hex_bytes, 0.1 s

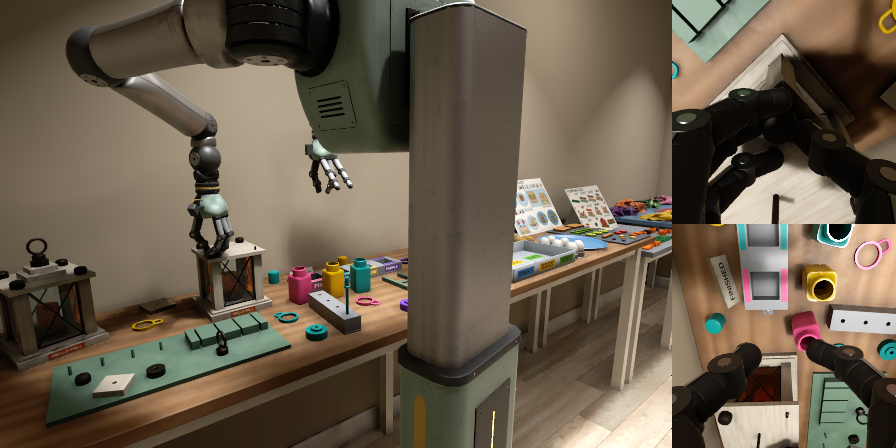R -41 102 1161, 0 100 0, 61 -1 -79, 29, tips 0 -24 145, 23 102 129, 0 23 146, -23 101 131. L -330 238 960, 0 100 0, -98 0 19, 17, tips 0 14 143, 23 -5 142, 0 -21 148, -23 -6 143. Base. Camera 426, 0 18 98, 100 2 0

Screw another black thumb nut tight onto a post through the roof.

800800800800800800C388008008008008008008008008008008008007F58028087FC7FBABEFA380081E8118007F280F8008008008007F2803800800800
